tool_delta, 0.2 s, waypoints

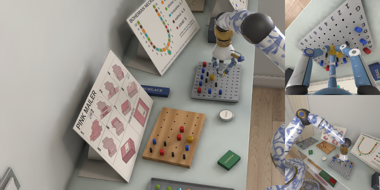R 230 1133 1351, 0 100 1, -98 0 -20, 17, tips 0 -15 146, 14 8 147, -15 9 146. Camera 2017, -7 67 74, 100 10 0

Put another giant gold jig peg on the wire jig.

R500500513500500500485t500507497i490493495m509495496
